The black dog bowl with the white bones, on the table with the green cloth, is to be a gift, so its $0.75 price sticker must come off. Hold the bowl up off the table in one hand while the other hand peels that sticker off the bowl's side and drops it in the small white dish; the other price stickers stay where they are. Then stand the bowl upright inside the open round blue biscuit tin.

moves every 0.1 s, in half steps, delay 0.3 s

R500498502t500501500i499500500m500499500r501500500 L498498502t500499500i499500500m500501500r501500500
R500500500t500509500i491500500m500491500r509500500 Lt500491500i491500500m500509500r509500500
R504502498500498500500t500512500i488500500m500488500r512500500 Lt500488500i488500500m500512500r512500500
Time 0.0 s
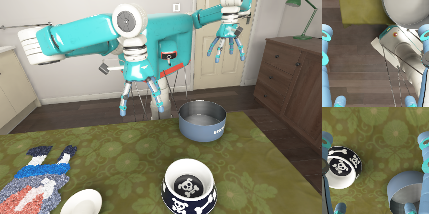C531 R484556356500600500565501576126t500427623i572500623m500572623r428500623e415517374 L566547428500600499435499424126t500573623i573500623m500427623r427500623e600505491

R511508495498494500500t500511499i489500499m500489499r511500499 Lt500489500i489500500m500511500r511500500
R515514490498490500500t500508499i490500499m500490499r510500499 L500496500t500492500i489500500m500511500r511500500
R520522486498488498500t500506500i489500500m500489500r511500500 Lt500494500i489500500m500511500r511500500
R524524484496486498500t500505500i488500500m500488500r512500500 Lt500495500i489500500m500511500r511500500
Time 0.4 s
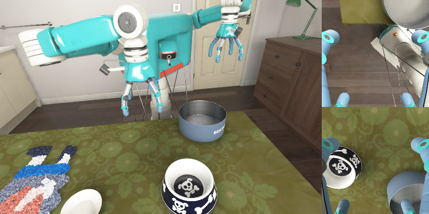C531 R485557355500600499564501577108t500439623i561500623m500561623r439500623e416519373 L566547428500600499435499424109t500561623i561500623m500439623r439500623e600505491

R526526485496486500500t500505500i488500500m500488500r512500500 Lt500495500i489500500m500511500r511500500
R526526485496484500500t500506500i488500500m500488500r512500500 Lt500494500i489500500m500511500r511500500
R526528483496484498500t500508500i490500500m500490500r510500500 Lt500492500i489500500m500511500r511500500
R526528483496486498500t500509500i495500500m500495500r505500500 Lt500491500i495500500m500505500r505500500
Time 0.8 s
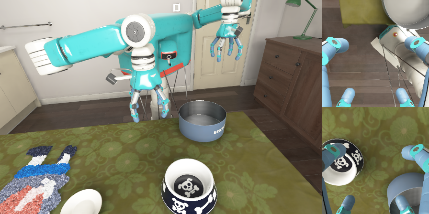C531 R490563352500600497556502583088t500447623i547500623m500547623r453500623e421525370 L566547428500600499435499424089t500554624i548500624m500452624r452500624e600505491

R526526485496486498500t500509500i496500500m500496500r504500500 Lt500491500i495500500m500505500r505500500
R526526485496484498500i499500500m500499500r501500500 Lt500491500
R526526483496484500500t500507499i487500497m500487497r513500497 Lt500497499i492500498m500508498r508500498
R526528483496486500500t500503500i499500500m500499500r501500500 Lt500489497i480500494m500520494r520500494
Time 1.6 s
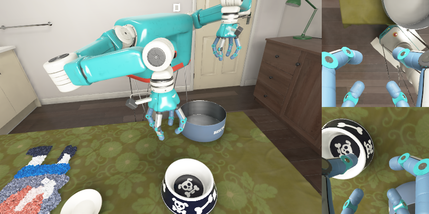C531 R502577343504600493535505594055t500464623i532500622m500532622r468500622e431536367 L566547427500600499435499424052t500535623i530500622m500470622r470500622e599505491

R511538493498492498500
R509540495498492498500i501500500
R508536497498494500500 L498498502
R506530497498494500500
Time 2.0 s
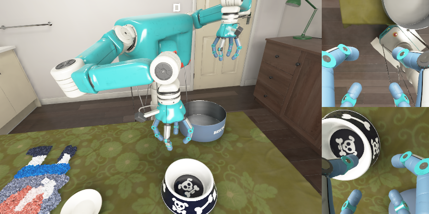C531 R505584341505600492529506596060t500463623i536500623m500536623r464500623e434540367 L566547427500600499435499424060t500537623i537500623m500463623r463500623e599505491

R506524497
R502516498498496500500
R500506500
hold
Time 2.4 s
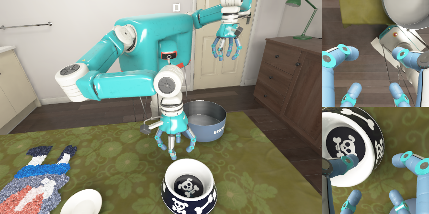C531 R507591340505599492525507597060t500463623i537500623m500537623r463500623e435544367 L566547428500600499435499424060t500537623i537500623m500463623r463500623e600505491

hold
hold
hold
R498496502 L498496502
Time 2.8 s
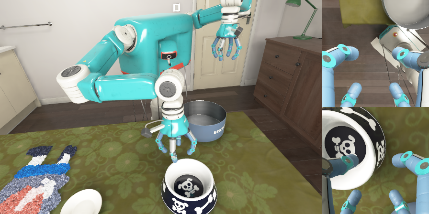C531 R507592340505599491523508597060t500463623i537500623m500537623r463500623e435544367 L566547428500600499435499424060t500537623i537500623m500463623r463500623e600505491

R498494502 L498494502
hold
hold
hold
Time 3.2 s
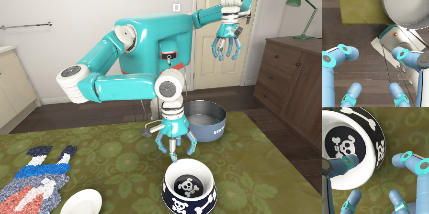C531 R507592340505599491524508597060t500463623i537500623m500537623r463500623e435544367 L566547428500600499435499424060t500537623i537500623m500463623r463500623e599505491

R498504498t500504501i495500500m500495500r505500500
R498514496
R499526492t500500501i499500499m500498499r502500499
R497534488t500506499i491500498m500491498r509500498
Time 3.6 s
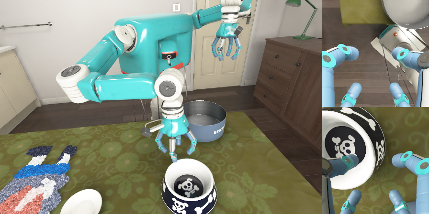C531 R507592340505599491524508597059t500464623i536500623m500536623r464500623e435544367 L566547428500600499435499424060t500537623i537500623m500463623r463500623e599505491

R497540490t500502500i499500500m500499500r501500500
R499540492
R498538496500500498500t500499500m500503501r497500501
R500532500
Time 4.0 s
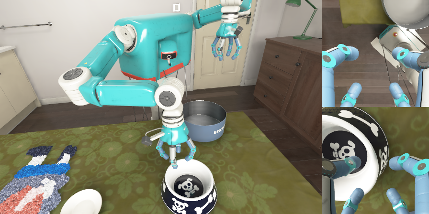C531 R506600338505599491524508597047t500469623i530500622m500529622r471500622e436547368 L566547428500600499435499424060t500537623i537500623m500463623r463500623e599505491

R498522502
R498514502
hold
R500500500
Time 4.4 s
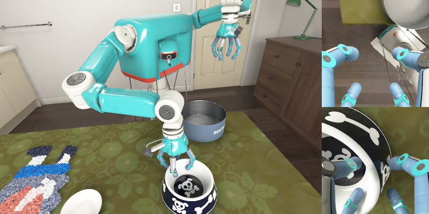C531 R506607337506599491524507597051t500468623i532500623m500532623r468500623e436550369 L566547428500600499435499424060t500537623i537500623m500463623r463500623e599505491

Rt500504500i496500500m500496500r504500500
Rt500505500i495500500m500495500r505500500
Rt500505500i495500500m500495500r505500500
Rt500505500i495500500m500495500r505500500
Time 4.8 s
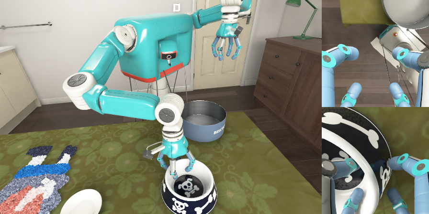C531 R506609337506599491524507597049t500469623i531500623m500531623r469500623e437551369 L566547428500600499435499424060t500537623i537500623m500463623r463500623e599505491

Rt500505500i499500500m500495500r505500500
Rt500505500i501500500m500495500r505500500
Rt500505500m500499500r506500500
Rt500505500r506500500
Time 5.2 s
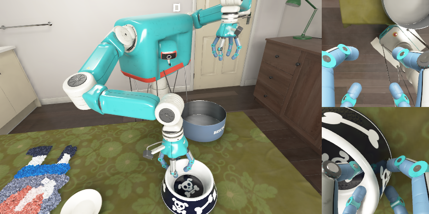C531 R506608337506599491524507597037t500476623i528500624m500526623r474500623e437551369 L566547428500600499435499424060t500537623i537500623m500463623r463500623e599505491

Rt500505500m500500499r507500499
Rt500503500r508500499
Rt500499500r508500499
Rr508500499
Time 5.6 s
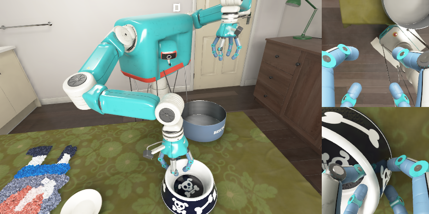C531 R506608337506599491524507597032t500481623i529500624m500526624r478500624e437551369 L566547428500600499435499424060t500537623i537500623m500463623r463500623e599505491

Rr509500499
Rm500499500r509500498
Rr510500498
Ri499500500r511500498
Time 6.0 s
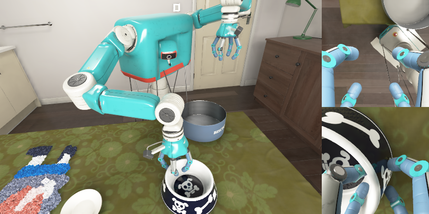C531 R507608336506599491524507597033t500480624i529500624m500527623r481500625e437551369 L566547428500600499435499424060t500537623i537500623m500463623r463500623e599505491

hold
Rr512500497
R498500504r513500497
Rt500502499i497500499m500497499r510500496
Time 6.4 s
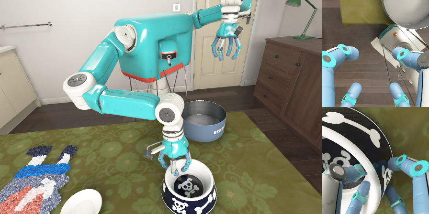C531 R507608336506599491524507597034t500480623i530500624m500527624r483500626e437551369 L566547428500600499435499424060t500537623i537500623m500463623r463500623e599505491

Rt500511495i482500494m500483494r523500487
Rt500520489i469500485m500469484r535500474
Rt500523485i461500476m500461475r542500463
Rt500517488i460500475m500460474
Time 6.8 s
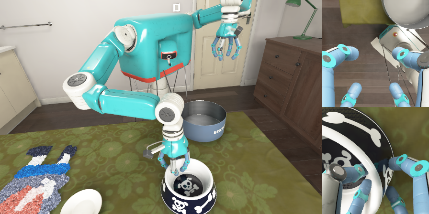C531 R506608337506599491524507597031t500484622i530500624m500528624r486500626e437551369 L566547428500600499435499424060t500537623i537500623m500463623r463500623e599505491

Rt500517488i461500476m500461475r541500464
hold
hold
R500494502
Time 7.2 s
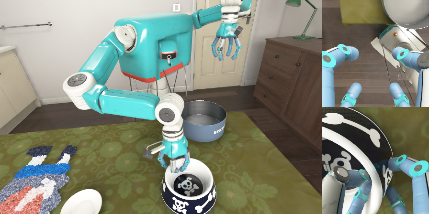C531 R506608337506599492524507597026t500489620i529500624m500528624r487500626e437551369 L566547428500600499435499424060t500537623i537500623m500463623r463500623e599505491

R500488502
R500472500
R500452498498500500500
R498434500
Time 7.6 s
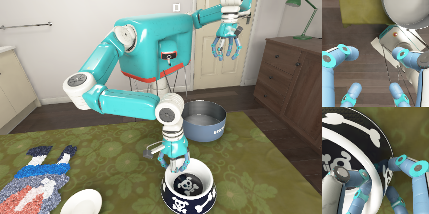C531 R506608337506600492524506597025t500489620i529500623m500528624r487500626e437551369 L566547427500600499435499424060t500537623i537500623m500463623r463500623e599505491

R498424500
R500420500
R500424500
R500442500
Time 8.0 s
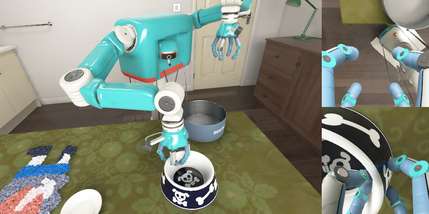C531 R506594337505600492524507597025t500489620i529500623m500528624r488500626e436545367 L566547428500600499435499424060t500537623i537500623m500463623r463500623e599505491

R498460500
R498478502
hold
hold
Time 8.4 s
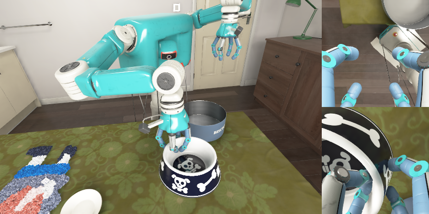C531 R506584337506600492524507597025t500489620i529500623m500528624r488500626e436540366 L566547428500600499435499424060t500537623i537500623m500463623r463500623e599505491

hold
hold
R503492508498496500500 L500494502500494500500
R508486519498488498500 L502490500500486500500
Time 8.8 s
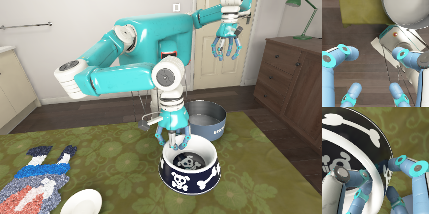C531 R506583337506600492524507597025t500489620i529500623m500528624r488500626e436540366 L566547428500600499435499424060t500537623i537500623m500463623r463500623e599505491

R516478534496478498500 L506484501498474502500
R523470547494470497500 L508478499498464502500
R530464558494462497500 L510472497498454502500
R531460566496456498500 L512470497498446502500
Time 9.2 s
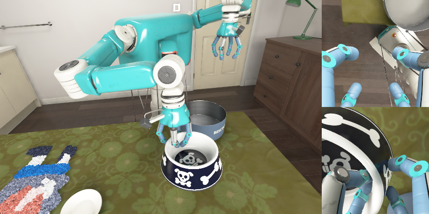C531 R508582340507599491515508599025t500489620i529500623m500528624r488500626e436539366 L567545427499600499443499418060t500537623i537500623m500463623r463500623e600504492

R533460570496452498500 L512470497498444504500
R535460570494452497500 L512470497498444504500
R535460570494454497500 L513470495498444504500
R533460568494454497500 L513470495498444502500
